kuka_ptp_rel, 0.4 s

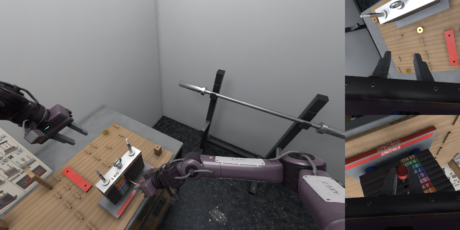R joints 52 30 -92 102 -29 -19 87, 386 114 115, 14 68 -72, -78 53 34, 20. L joints 127 76 -118 113 -72 18 -21, 470 293 356, 21 -32 -92, -43 82 -39, 42. Torso joints 836. Base. Camera 137 -4 761, 71 -5 -70, -7 -100 0

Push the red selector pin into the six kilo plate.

R: PTP_REL {A1 0.21, A2 -1.77, A3 0.39, A4 -1.81, A5 -0.52, A6 0.20, A7 0.27}
R: GRIP(0.0)
